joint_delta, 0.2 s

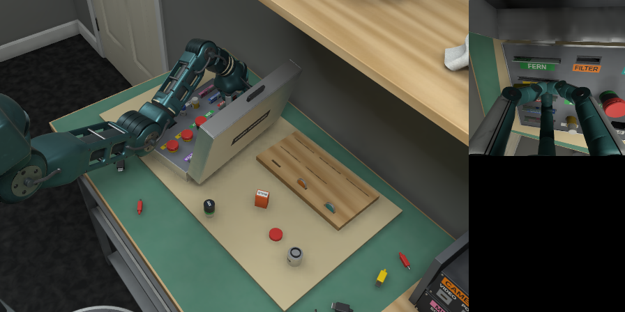R joints 0 56 61 -21 -75 -145, 723 -40 944, 15 2 -99, -80 59 -11, 0, tips 0 -7 152, 6 4 152, -8 5 153. Torso joints 607. Base. Camera -150 -642 1900, 55 37 -75, 58 -82 1

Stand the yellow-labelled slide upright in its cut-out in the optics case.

R501498490499507501500t500508496i490494494m512493493 B500500500
